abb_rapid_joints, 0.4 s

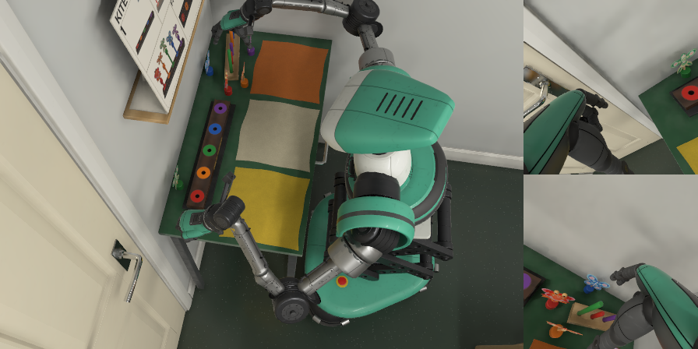R joints 81 81 -48 101 75 -76 25, 562 -427 953, 0 0 -100, 99 -11 0, 96, tips 15 -12 123, 23 106 124, 6 106 125, -10 40 66, -21 39 60. L joints 62 36 -14 117 41 -113 29, 546 242 966, -1 -1 -100, -100 -1 1, 72, tips 15 12 123, 15 -105 124, 6 -44 75, -10 -40 66, -21 -38 60. Torso joints 145. Base. Camera 278 706 2293, 8 -44 -89, -99 -14 -2
T_ROB_R: MoveAbsJ [81.2,80.5,-47.9,101.2,74.6,-75.5,24.9], vmax, fine, tool0;
T_ROB_R: g_MoveTo 96.0;
T_ROB_R: Set_thumb [15.1,-12.3,123.0];
T_ROB_R: Set_index [23.2,105.6,124.3];
T_ROB_R: Set_middle [5.9,106.3,125.3];
T_ROB_R: Set_ring [-9.7,40.1,66.2];
T_ROB_R: Set_little [-21.5,39.3,60.0];
T_ROB_L: MoveAbsJ [61.7,36.0,-13.8,116.6,40.9,-112.6,29.0], vmax, fine, tool0;
T_ROB_L: g_MoveTo 71.9;
T_ROB_L: Set_thumb [15.1,12.3,123.0];
T_ROB_L: Set_index [15.1,-105.4,123.7];
T_ROB_L: Set_middle [6.0,-43.8,74.6];
T_ROB_L: Set_ring [-10.2,-40.0,66.2];
T_ROB_L: Set_little [-21.3,-38.4,60.1];
Set_torso [145.5];
Set_base [0.0,0.0,0.0];

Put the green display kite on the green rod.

T_ROB_R: MoveAbsJ [81.1,80.5,-48.0,101.1,74.5,-75.4,24.9], vmax, fine, tool0;
T_ROB_R: Set_thumb [14.9,-12.0,123.1];
T_ROB_R: Set_index [22.6,105.7,124.2];
T_ROB_R: Set_middle [5.5,106.3,125.3];
T_ROB_R: Set_ring [-10.0,39.7,66.6];
T_ROB_R: Set_little [-20.6,38.8,59.4];
T_ROB_L: MoveAbsJ [66.5,32.7,-23.5,112.0,40.7,-112.4,45.1], vmax, fine, tool0;
T_ROB_L: g_MoveTo 71.6;
T_ROB_L: Set_thumb [15.0,12.0,123.1];
T_ROB_L: Set_index [14.9,-105.7,124.2];
T_ROB_L: Set_middle [6.5,-43.4,74.6];
T_ROB_L: Set_ring [-10.4,-40.0,66.5];
T_ROB_L: Set_little [-20.6,-38.6,60.3];
Set_base [0.2,0.0,0.0];
